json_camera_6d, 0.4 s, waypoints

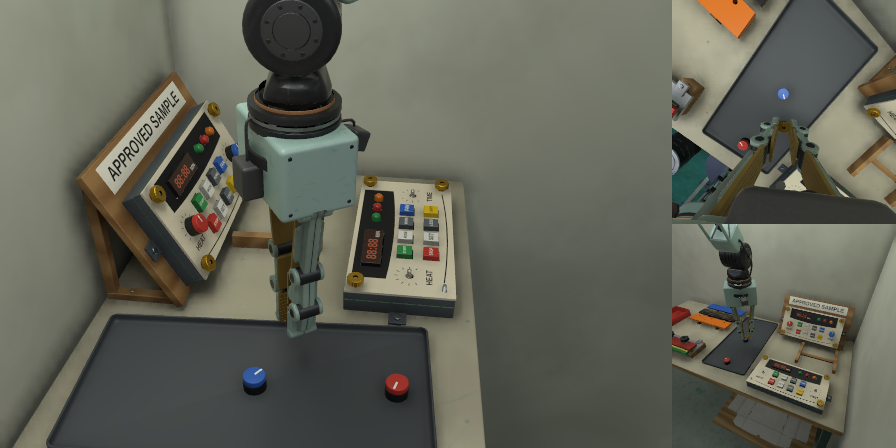R -47 99 768, -3 83 55, -45 -50 73, 20. Base. Camera 604, 0 -83 -56
{"arm": {"position": [-0.047, 0.099, 0.768], "rotation": [-0.890, 0.228, -0.394, -0.455, -0.503, 0.735], "gripper": 0.020}, "base": [0.000, 0.000, 0.000]}

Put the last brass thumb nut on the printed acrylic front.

{"arm": {"position": [0.098, 0.055, 0.835], "rotation": [-0.891, 0.248, -0.381, -0.454, -0.499, 0.738], "gripper": 0.011}, "base": [0.000, 0.000, 0.000]}
